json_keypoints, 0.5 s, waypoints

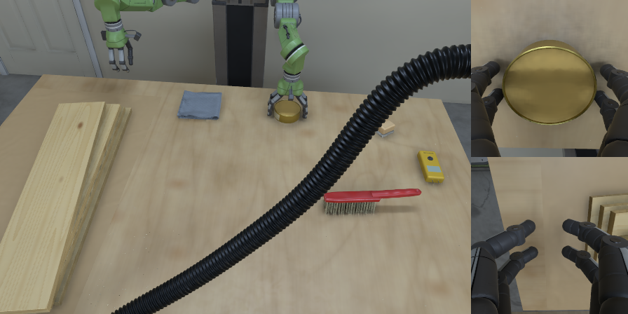R 551 -381 1014, 0 0 -100, 100 1 0, 31, tips 19 -23 147, 18 23 147, -18 23 146, -18 -23 147. L 598 249 885, 0 0 -100, 0 -100 0, 117, tips 19 67 147, 18 -66 147, -18 -67 146, -18 67 146. Camera 1725 173 1784, -69 -8 -72, -11 99 0
{"right": {"points": [550.3, -381.7, 1133.8, 525.3, -381.8, 1013.8, 575.9, -381.2, 1013.9], "thumb": [18.8, -23.4, 146.7], "index": [18.4, 23.2, 147.1], "middle": [-18.4, 23.4, 146.4], "ring": [-18.4, -23.3, 146.8]}, "left": {"points": [598.3, 248.7, 1004.5, 598.0, 180.6, 884.4, 598.0, 317.2, 884.6], "thumb": [18.6, 66.6, 146.7], "index": [18.4, -65.9, 147.1], "middle": [-18.4, -66.6, 146.4], "ring": [-18.4, 66.6, 146.4]}}

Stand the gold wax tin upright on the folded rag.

{"right": {"points": [550.4, -381.7, 1133.6, 525.4, -382.0, 1013.6, 575.8, -381.4, 1013.7], "thumb": [18.8, -23.3, 147.5], "index": [18.4, 23.5, 146.3], "middle": [-18.4, 23.4, 146.8], "ring": [-18.4, -23.5, 146.7]}, "left": {"points": [598.9, 249.5, 1004.2, 598.6, 186.3, 884.1, 598.7, 313.1, 884.3], "thumb": [18.6, 60.6, 146.7], "index": [18.4, -61.9, 146.1], "middle": [-18.4, -60.6, 146.4], "ring": [-18.4, 60.6, 146.3]}}
